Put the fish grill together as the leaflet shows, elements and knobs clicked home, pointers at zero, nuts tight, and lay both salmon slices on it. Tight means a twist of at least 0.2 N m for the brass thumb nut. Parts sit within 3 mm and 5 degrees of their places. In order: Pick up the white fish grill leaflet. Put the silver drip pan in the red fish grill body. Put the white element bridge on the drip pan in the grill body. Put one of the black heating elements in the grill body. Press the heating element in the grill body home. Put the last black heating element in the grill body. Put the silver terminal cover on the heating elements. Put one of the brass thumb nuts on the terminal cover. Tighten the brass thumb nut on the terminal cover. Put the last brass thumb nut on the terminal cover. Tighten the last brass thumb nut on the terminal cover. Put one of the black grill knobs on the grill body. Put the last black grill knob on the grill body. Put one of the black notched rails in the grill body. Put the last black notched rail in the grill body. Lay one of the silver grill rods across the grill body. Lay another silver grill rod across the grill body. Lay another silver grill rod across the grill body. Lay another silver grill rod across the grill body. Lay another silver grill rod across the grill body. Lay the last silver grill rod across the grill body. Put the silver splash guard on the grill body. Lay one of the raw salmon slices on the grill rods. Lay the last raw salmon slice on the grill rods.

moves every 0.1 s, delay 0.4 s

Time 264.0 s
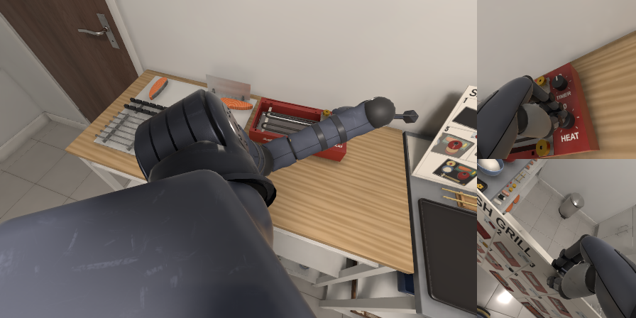C556 R619582169481598509589521460000t515538624i521553625m504550626r488546622l473550609e554507117 L591641368501600501493501400000t515457623i523450625m506451625r490458558l478459553e515622326 E573556

hold
L499496499t501489496i499505497m499504497r500499499l500499499
L499487499t502485494i498507497m499506496
L499484500
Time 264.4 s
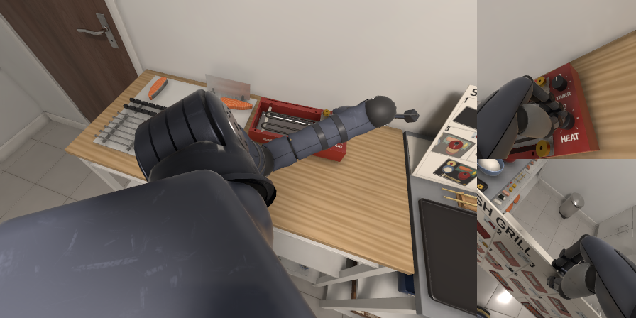C556 R619581169481598509589521460000t515538624i521553625m504550626r488546622l473550609e554507116 L590641367501600500493500400000t515457623i523451625m506451625r490458556l478459551e515622325 E573556

Li498508497l501500500
hold
hold
L500496501
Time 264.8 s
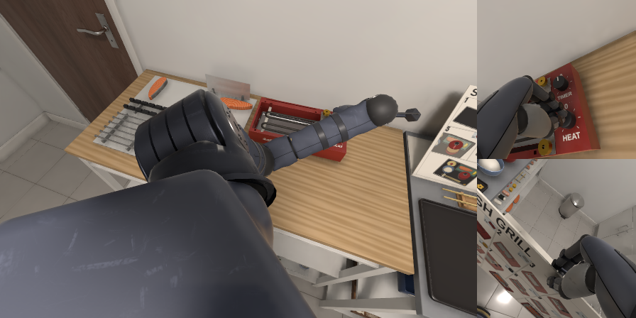C556 R619581169481598508589521460000t515538624i521553625m504550626r488546622l473550609e553507116 L590638367500600500494500400000t515457623i523450625m506451624r490457555l478458550e515621325 E573556

L498491501r500500501
L492489502t501493497i499502499m500501499r500501502l500501501
L484489505t500506500i501492500m500490501r500501504l501502505
L471495509500501501500t500515501i501486501m500486501r500502508l501502506
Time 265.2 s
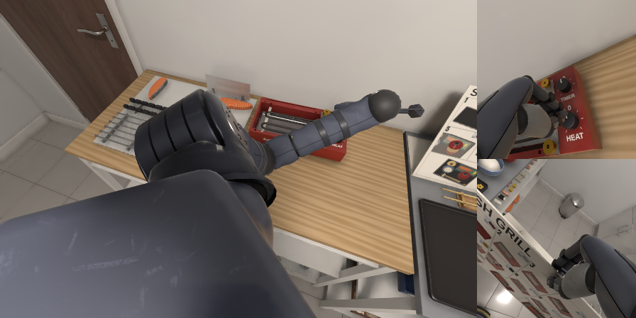C556 R619581169481598509589521460000t515538624i521553625m504550626r488546622l473550609e553507116 L590636367500600500494500400000t515457623i523450625m506451624r490457555l478458550e516621326 E573556

L460501512500502501500t500515501i501490500m500485501r500501505l501502507
L453503514500502500500i500491500
L450503515500502500500m501497500r500500502
L448504516500503500500l500500502e448501503
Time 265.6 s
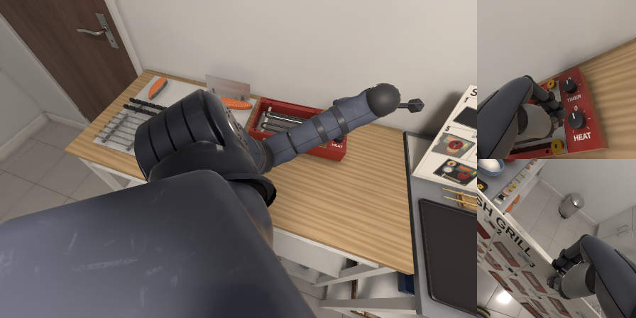C556 R619581169481598509589521460000t515538624i521553625m504550626r488546622l473550609e553507116 L585632369500600500493500400000t515459623i524447625m506446625r490458558l478459553e511621328 E573556

L448504516500503500500r500500502l500500501e448498500
L448503515500502500500r500500502e451498495
L449504515500502500500e453497491
L449504516500502500500r500501501
